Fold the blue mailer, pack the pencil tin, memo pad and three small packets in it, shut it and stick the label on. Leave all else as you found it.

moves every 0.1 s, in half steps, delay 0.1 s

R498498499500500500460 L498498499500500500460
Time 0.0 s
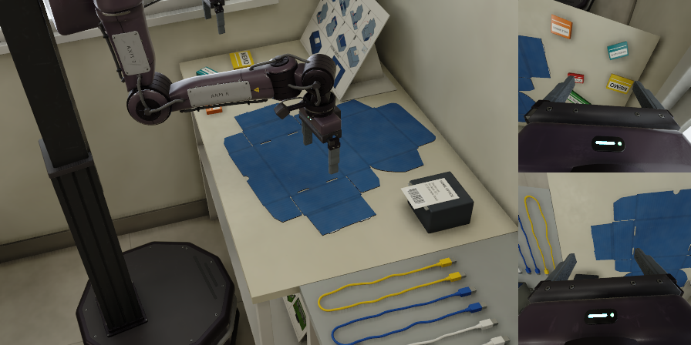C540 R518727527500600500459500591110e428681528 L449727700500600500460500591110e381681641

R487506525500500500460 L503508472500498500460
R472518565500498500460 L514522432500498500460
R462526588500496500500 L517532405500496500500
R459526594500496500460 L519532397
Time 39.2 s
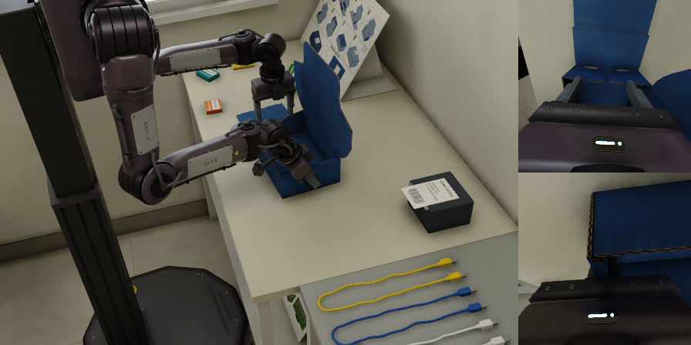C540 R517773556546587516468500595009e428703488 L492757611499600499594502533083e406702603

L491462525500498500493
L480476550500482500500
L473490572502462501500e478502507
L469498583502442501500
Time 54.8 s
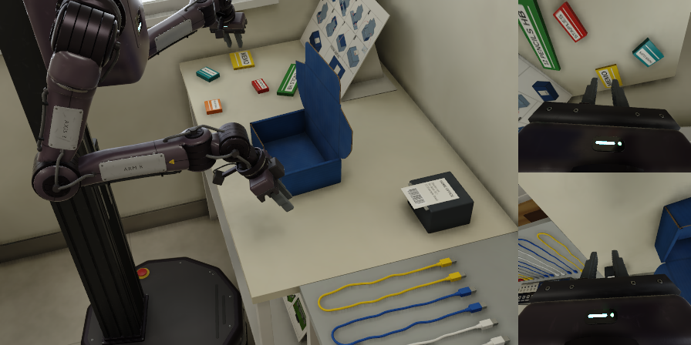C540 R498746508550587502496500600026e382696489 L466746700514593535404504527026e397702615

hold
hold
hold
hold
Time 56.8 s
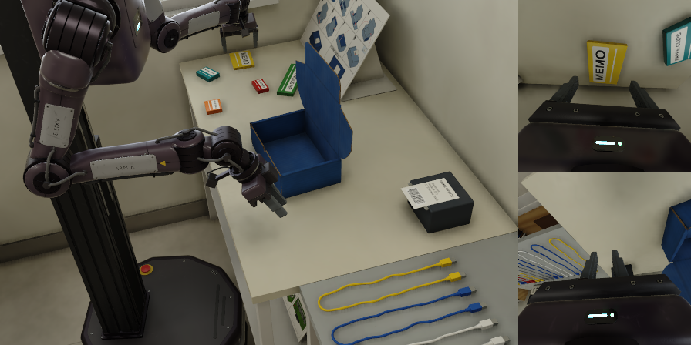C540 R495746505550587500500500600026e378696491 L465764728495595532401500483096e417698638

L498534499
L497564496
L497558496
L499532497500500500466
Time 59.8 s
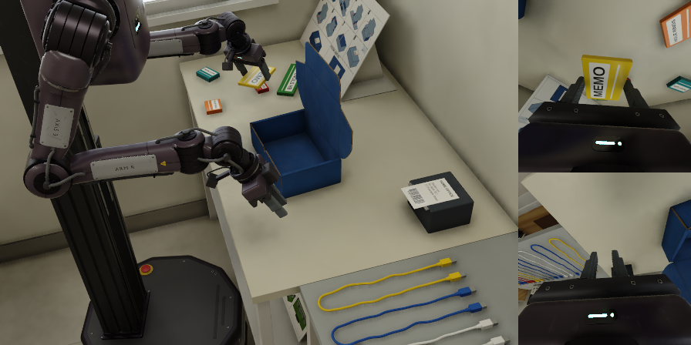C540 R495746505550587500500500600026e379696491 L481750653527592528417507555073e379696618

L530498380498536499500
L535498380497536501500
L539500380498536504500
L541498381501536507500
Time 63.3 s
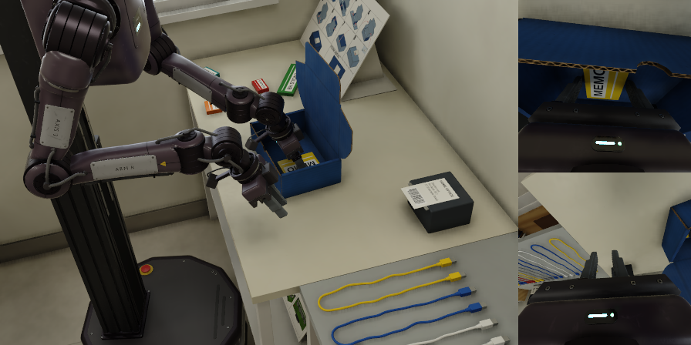C540 R495746505550587500500500600026e378696491 L507775578531595510468500595083e415702617

L496396512500500500493
L490392527498498499500
L485416549496494498500
L478444575493486496500
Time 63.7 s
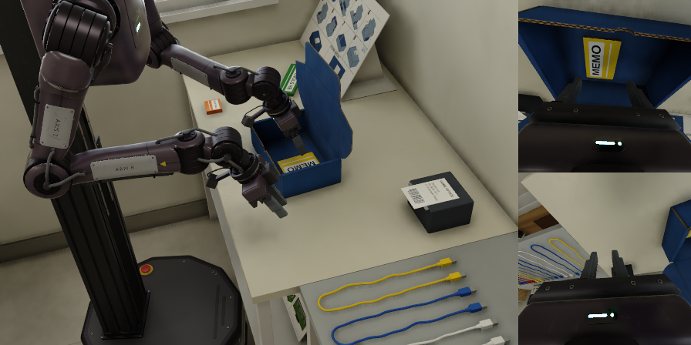C540 R495746505550587500500500600026e378696491 L506756583532594510467501594079e415702624

L471466596489480494500
L465484611488476489500
L464494617489472487500
L465498624490472493500
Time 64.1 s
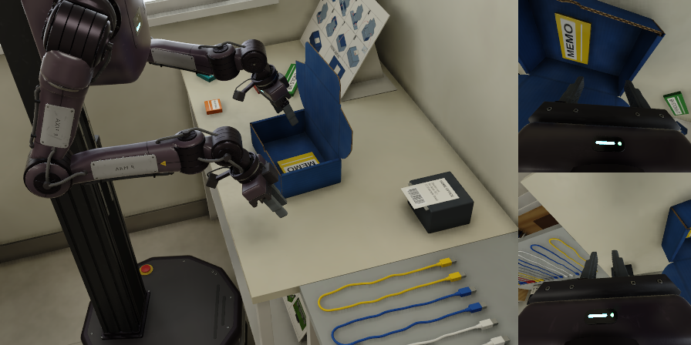C540 R495746505550587500500500600026e378696491 L500750604536593507453512588076e398701626

L465500624493472496500
L465502624496470500500
L470500624497470501500e504496438
L480500626498470499500e524504468
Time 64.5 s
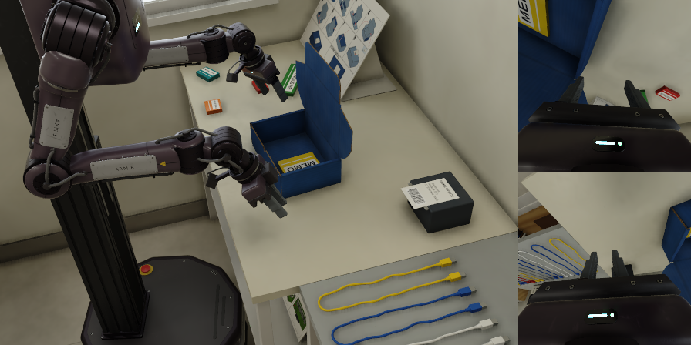C540 R495746505550587500500500600026e379696491 L493750631536593509436518575076e385698607

L494500626498470499500e545512492
L512500625498470499500e567518511
L528500622497470501500
L540500617492472511500
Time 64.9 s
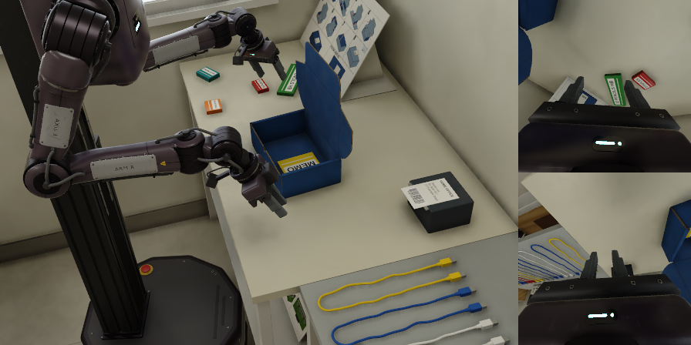C540 R495746505550587500500500600026e379696491 L493750658534593515421519558076e395701602

L545500610485472524500
L544508603480474533500
L537520595478476533500
L527536571481480526500
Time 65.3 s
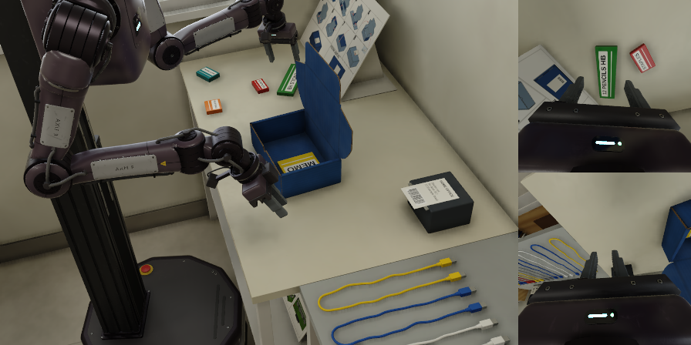C540 R496746505550587500500500600026e379696491 L503753682513599508408509539076e420702620

L516550543487486520500
L503548515494494511500
L497534501499498502500
L498518495
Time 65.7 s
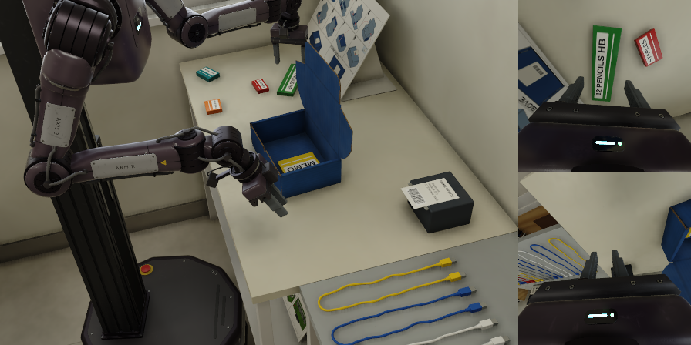C540 R496746505550587500500500600026e378696491 L506763691500600500405500530076e436694635

hold
L499500497
hold
hold
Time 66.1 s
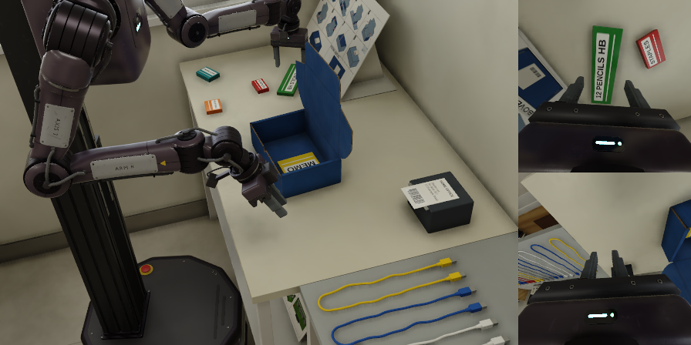C540 R495746505550587500500500600026e378696491 L507764691500600500405500530076e437694635

hold
L497496496
hold
L497496496
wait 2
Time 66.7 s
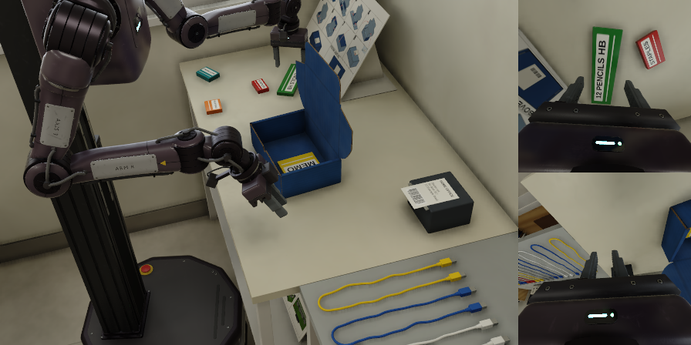C540 R495746505550587500500500600026e378696491 L506764690500600500405500530076e436694634

L499536497
L499570497
L499562497
L498532499500500500466
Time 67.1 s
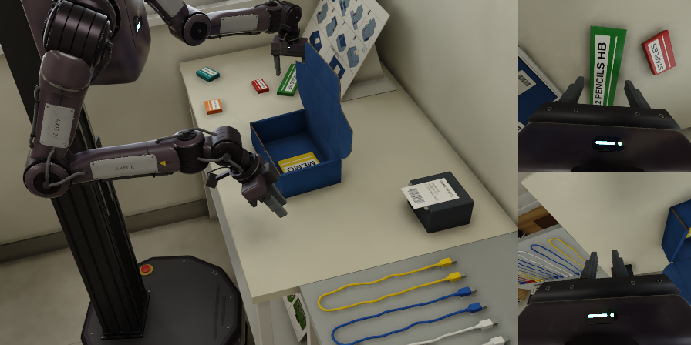C540 R495746505550587500500500600026e378696491 L507774690500600500405500530076e438693635

L498512499
hold
hold
hold
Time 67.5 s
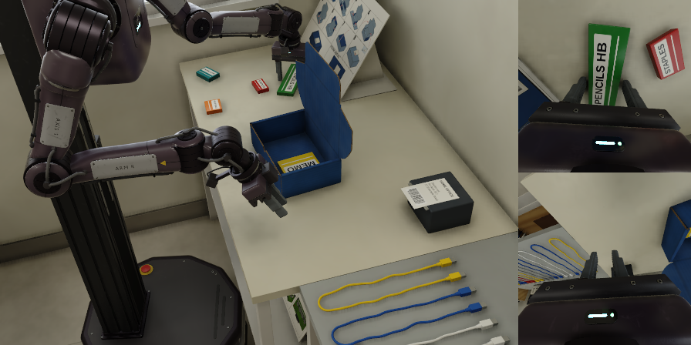C540 R495746505550587500500500600026e378696491 L507777690500600500405500530060e440692637

hold
hold
hold
L498446499
L499396497501500498500
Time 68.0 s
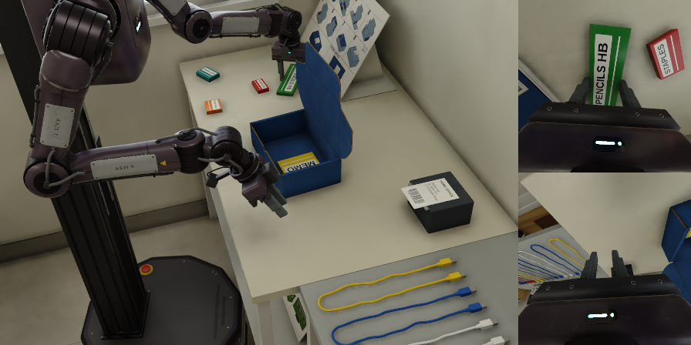C540 R495746505550587500500500600026e378696491 L506776690500600499405500530054e440692636

L497382489508496489500
L492398473515490481500
L486420454517486473500
L481442433516486470500
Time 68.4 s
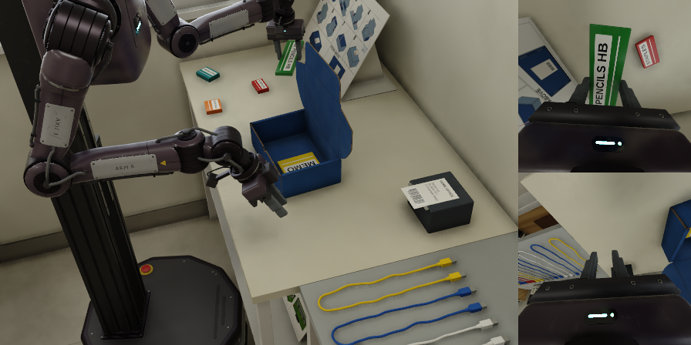C540 R495746505550587500500500600026e378696491 L506752687510599508404508526054e430698629

L477464413514484466500
L474482400509484466500
L471492389499484477500
L469496384489482487500
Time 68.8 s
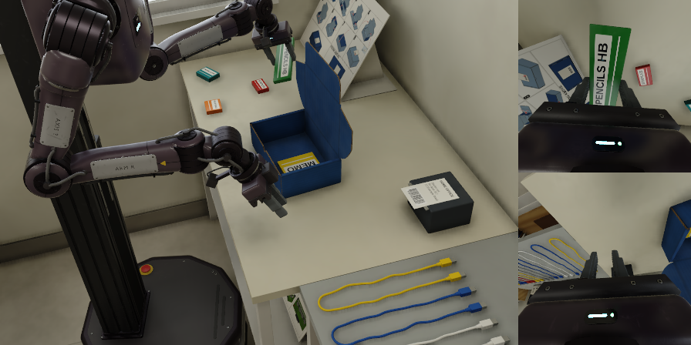C540 R495746505550587500500500600026e378696491 L501746667532593518406529516054e411703610

L470498382484482491500e426490469
L472498383483484493500e422488492
L478500381480484494500e431486502
L486500379478484495500e450486500
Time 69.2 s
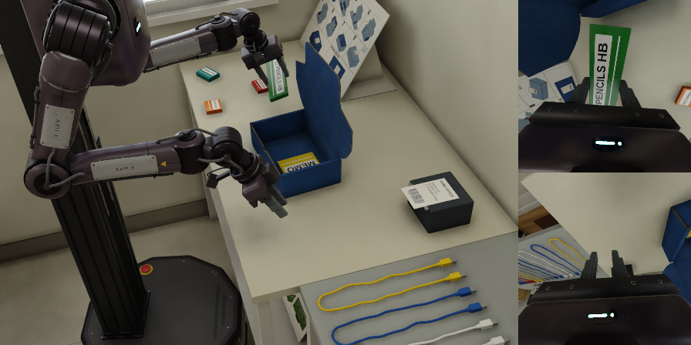C540 R495746505550587500500500600026e379696491 L495746641535593512407536499054e393700602

L495498379478484499500
L502498378478484504500
L507500381480484521500
L510500385485486537500
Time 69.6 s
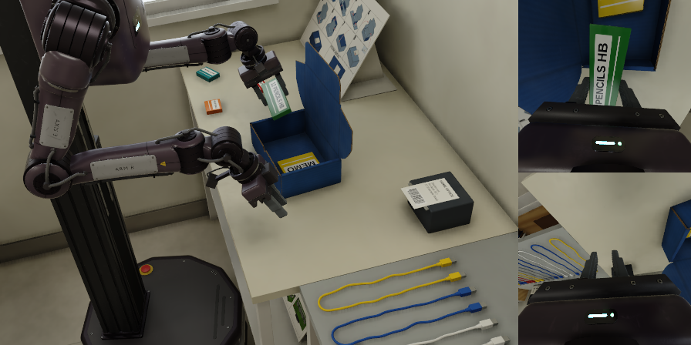C540 R495746505550587500500500600026e379696491 L494746614533594501407532481054e386699606

L511500390492484544500
L510502388499482545500
L507510402502488530500
L506518421502496513500
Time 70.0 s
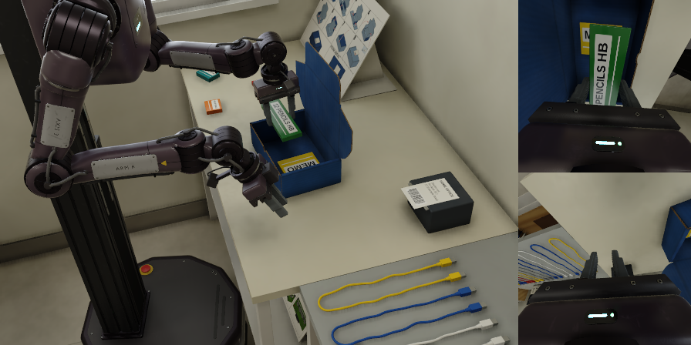C540 R496746505550587500501500600026e379696491 L497747590503600500405503468054e412702621

L500518453
L500512484
hold
hold
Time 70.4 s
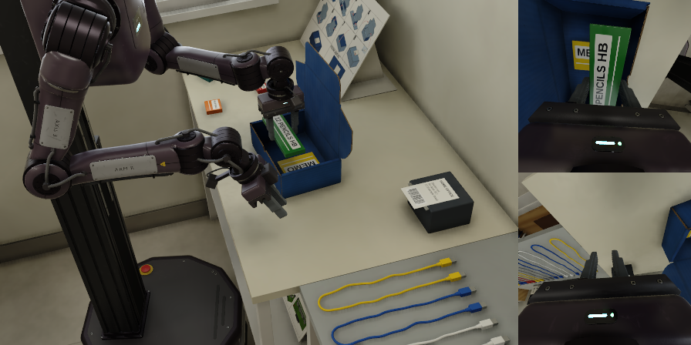C540 R495746505550587500500500600026e378696491 L497751581500600500405500468054e418702617

hold
hold
hold
L497498501
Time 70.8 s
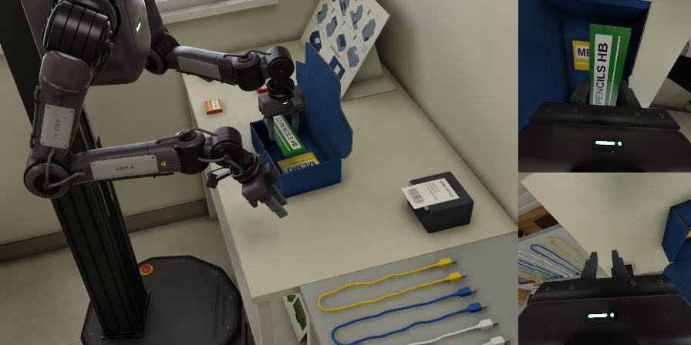C540 R496746505550587500500500600026e378696491 L498751581500600500405500468054e418702617

hold
L497500505
hold
hold
hold
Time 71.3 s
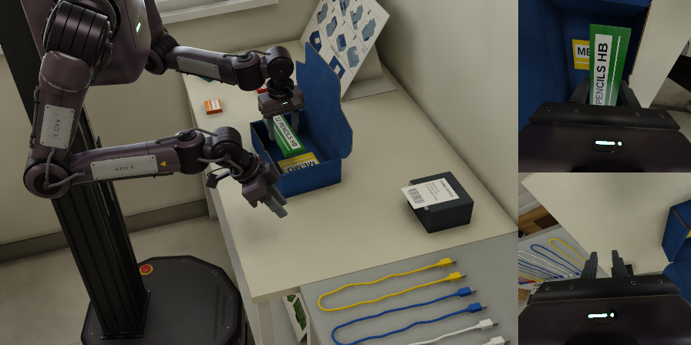C540 R495746505550587500500500600026e378696491 L497751582500600500405500468054e418702617

L498534499
L498572499
L496588498
L498582499
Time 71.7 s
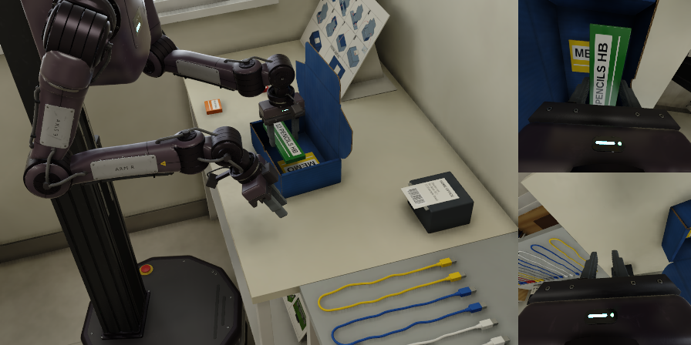C540 R495746505550587500500500600026e378696491 L498759582500600500405500468054e416702612

L497558501
L497534501498500499510
L497516501
hold
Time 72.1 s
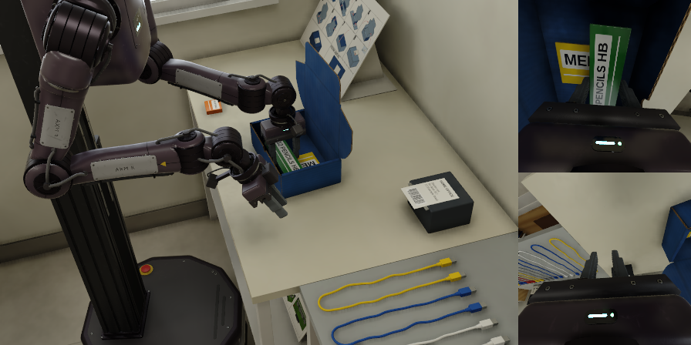C540 R495746505550587500500500600026e378696491 L498773582500600500405500468054e414702605

hold
hold
hold
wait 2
L497450505
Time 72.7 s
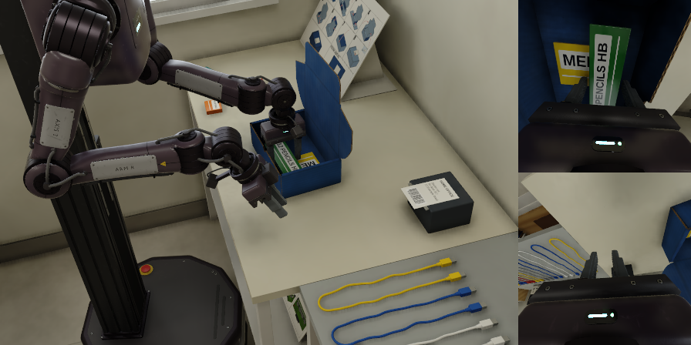C540 R495746505550587500500500600026e378696491 L497773581500600500405500468064e414702604

L496402512501500498507
L493400530500502491500
L486422551500502484500
L480448571501504473500
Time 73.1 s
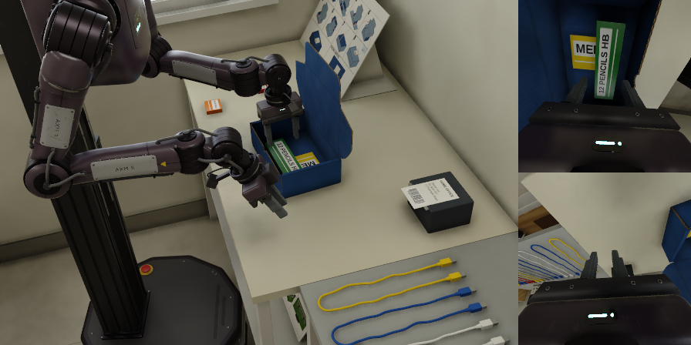C540 R496746505550587500500500600026e378696491 L497756586505600500405504468067e413703614

L478470588505504462500
L474486604513504459500e373480509
L472494615520502463500e380470504
L468498619525502479500
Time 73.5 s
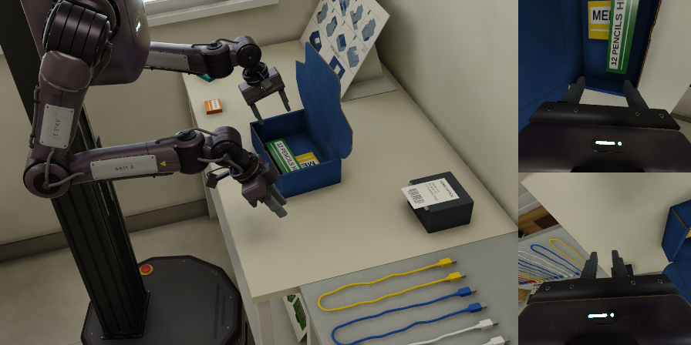C540 R495746505550587500500500600026e378696491 L492750606531595505409531473071e392700620

L461498615529500497500
L449500607528500508500
L434502598527500512500
L415498586525500516500
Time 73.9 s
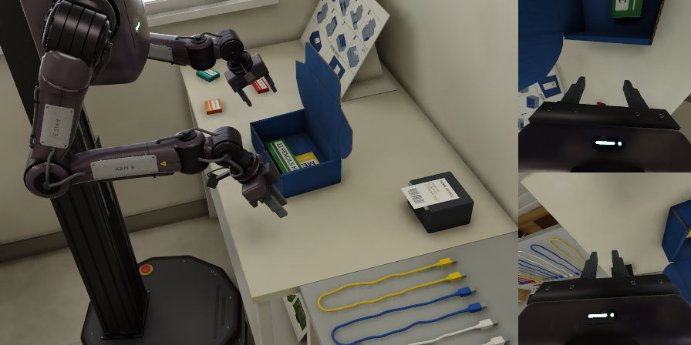C540 R496746505550587500500500600026e379696491 L482750630533592523409537480071e379694630

L403498575522498519500e471444591
L396500567514498528500e466450559
L395502564508498536500
L402510561501498537500
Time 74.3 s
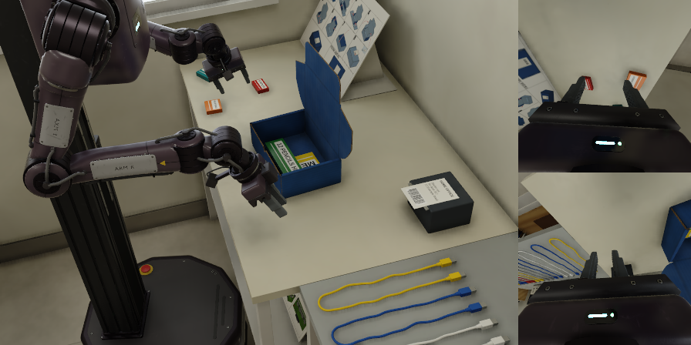C540 R495746505550587500500500600026e379696491 L461750647516592536404523484071e371683646

L409522555493498535500
L429540539493498526500
L455552524497500514500
L480548512
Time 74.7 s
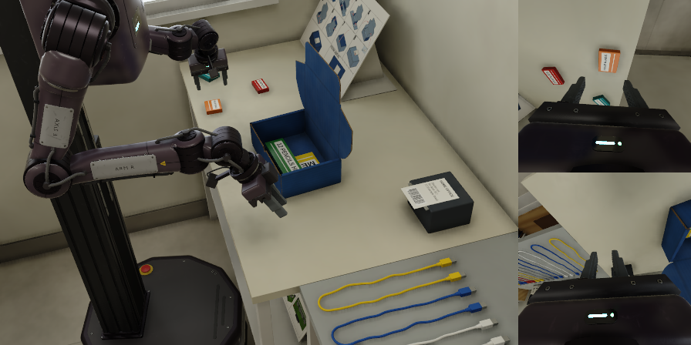C540 R495746505550587500500500600026e379696491 L444757657496594532401501483071e362684630

L494534503499500502500
L498516499
hold
hold
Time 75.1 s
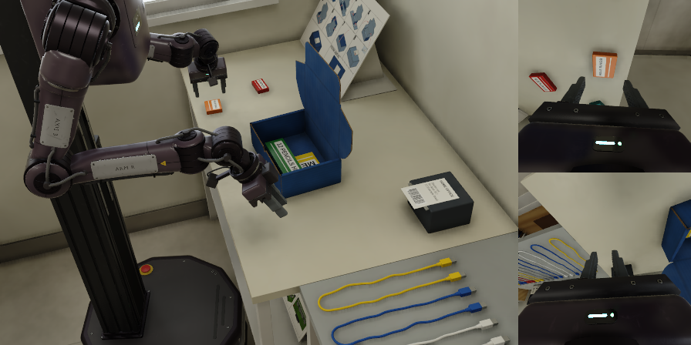C540 R495746505550587500500500600026e379696491 L443763658494595532401500483071e363686624

hold
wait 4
L501536498500498500500
L501570498
L501562498
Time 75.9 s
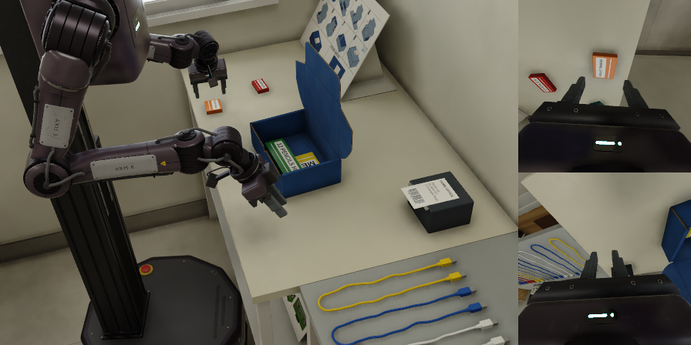C540 R495746505550587500500500600026e379696491 L443766658494595532401500483071e364687623

L501534498501500498467
L499514497
hold
hold
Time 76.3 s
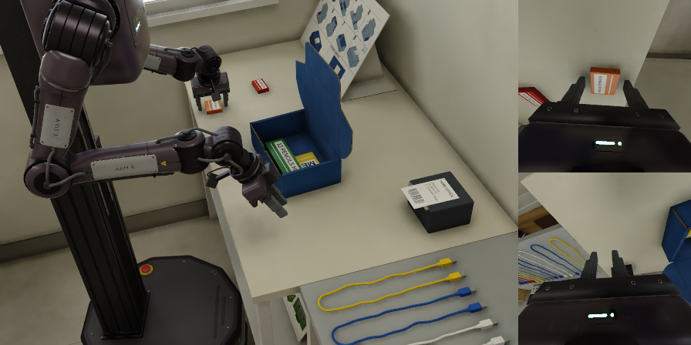C540 R496746505550587500500500600026e379696491 L443776658494594532402500482071e367690620

hold
hold
hold
hold
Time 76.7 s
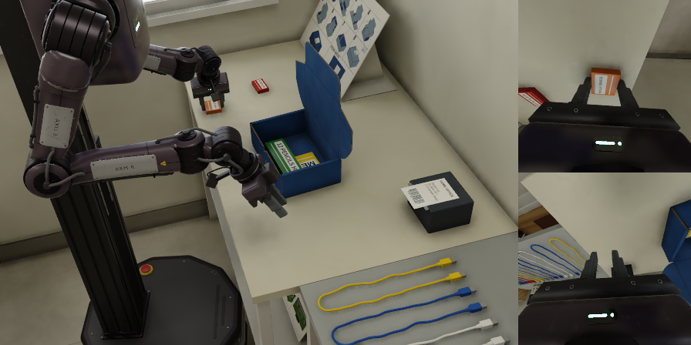C540 R495746505550587500500500600026e379696491 L443776658494595532402500482048e367690619

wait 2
L500448500
L505400496
L513396484502512496500
L523414469506526494500
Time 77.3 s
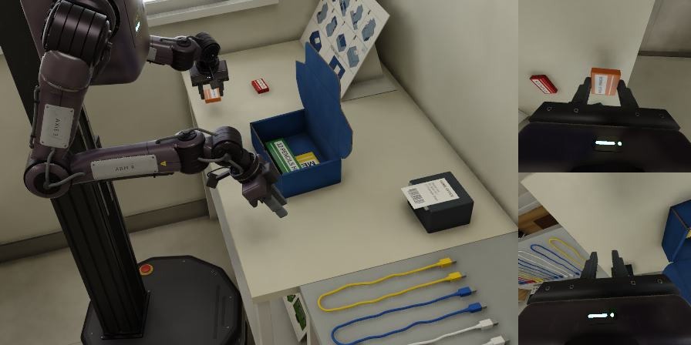C540 R495746505550587500500500600026e379696491 L444762657496594533401501484048e364687624

L539440453507534490500
L555462436508540486500e535458633
L568480421505546482500e566470622
L574492408502550483500e587494588
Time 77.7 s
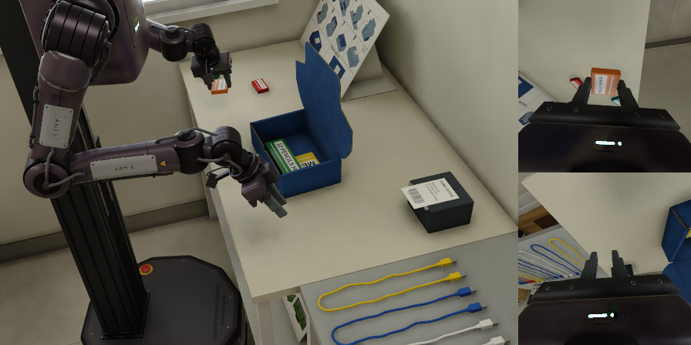C540 R495746505550587500500500600026e379696491 L454750646514592537401510511048e366677649

L576498405498552487500e577516539
L577498403497550494500e554534497
L578498401496550498500e545548472
L578498401497550501500e544552460
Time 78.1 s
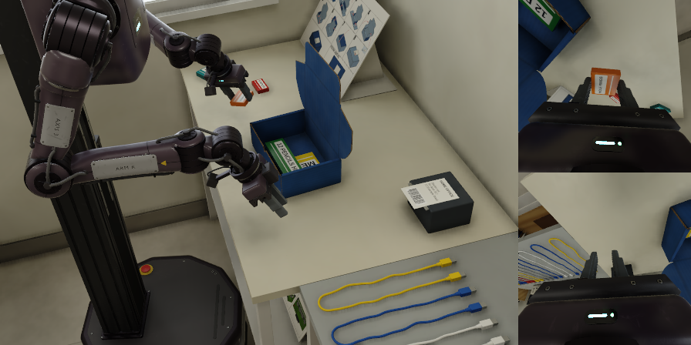C540 R496746505550587500500500600026e379696491 L471750626532591527413517547048e383679661

L580498402499550502500e550552454
L580496402503550504500e556552446
L579498404505548507500
L579498404507546513500
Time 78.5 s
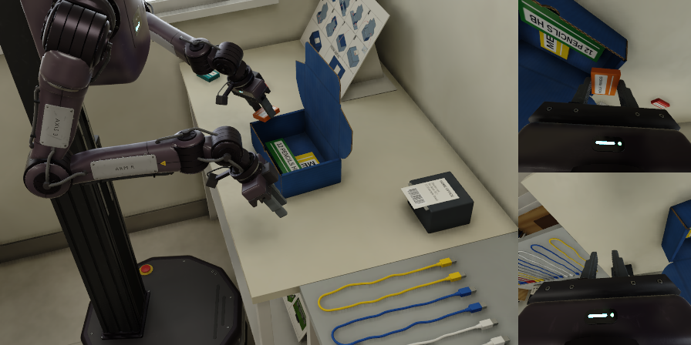C540 R495746505550587500500500600026e379696491 L488750605538591515436514576048e396690653

L579496404509546516500
L577496407510544515500
L576500414508532511500
L571502422504518505500
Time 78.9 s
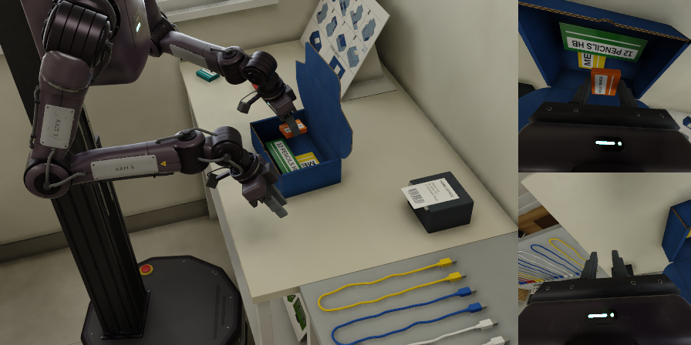C540 R496746505550587500500500600026e379696491 L506750585531594511463501593048e414699635

L546500452
L519500485
hold
hold
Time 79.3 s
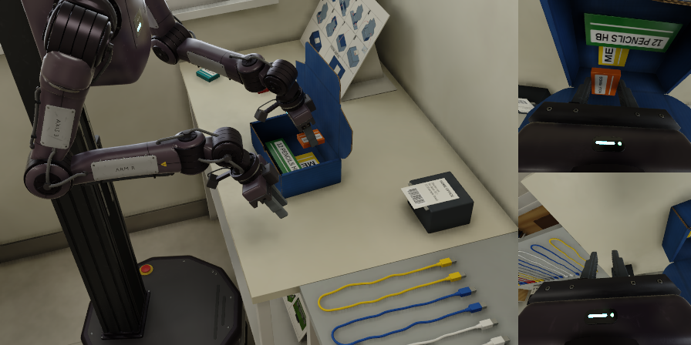C540 R496746505550587500500500600026e378696491 L515751576531595511468500595048e426700625

hold
hold
hold
hold
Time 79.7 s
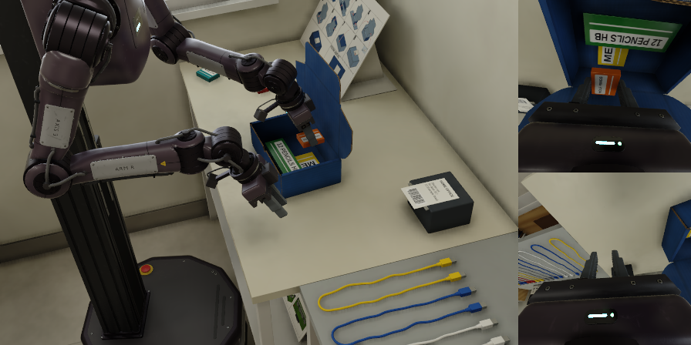C540 R495746505550587500500500600026e378696491 L515751577531595511468500595048e426700625

L504534505
L510570507
L509582505
L506574501
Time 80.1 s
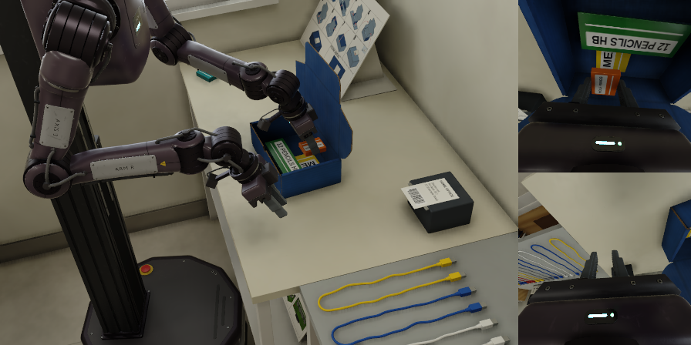C540 R495746505550587500500500600026e378696491 L516761578531595511468500595048e426700624

L502554501
L497530501498502499510
L497512501
L497504501500500500500
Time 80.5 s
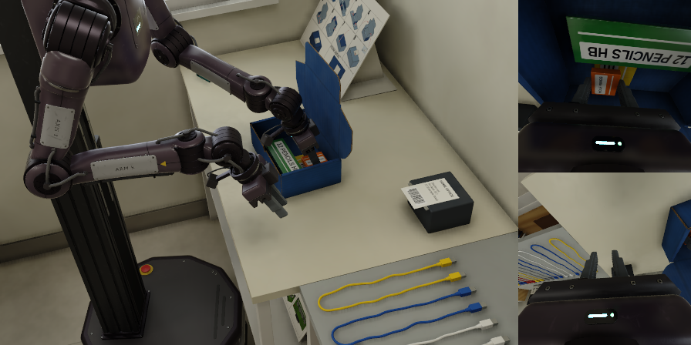C540 R495746505550587500500500600026e378696491 L517772578531595510468500595048e427700621

hold
hold
hold
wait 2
L495452504498504495500
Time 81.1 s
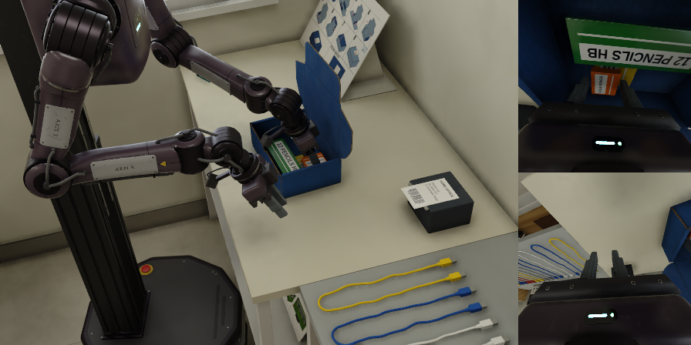C540 R495746505550587500500500600026e378696491 L517772577531595510468500595058e427700621

L492408511499508490500
L482406525500512487500
L470428538499516488500
L457450554502518492500
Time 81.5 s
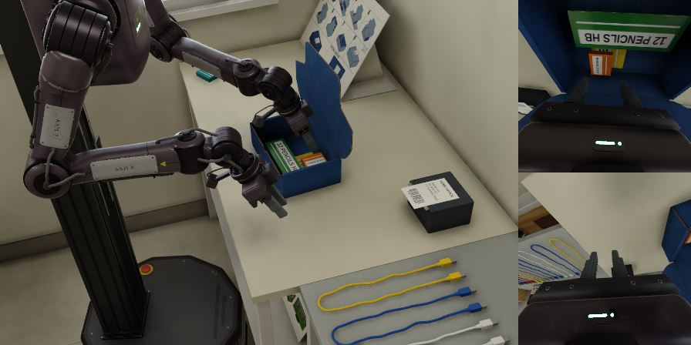C540 R495746505550587500500500600026e378696491 L514756581539592507475503597058e422700629

L449470570505518496500
L440486581504520493500
L435490588504520488500
L441484575504518488500e411460556
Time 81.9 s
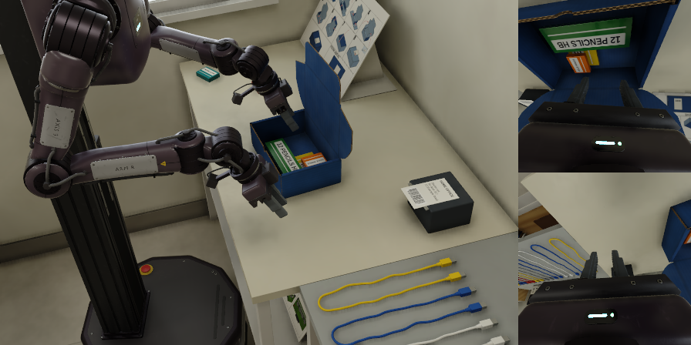C540 R495746505550587500500500600026e378696491 L503750597544590503490502599058e404698640

L456478556503516490500
L477482531501510494500
L493490510
L500494500
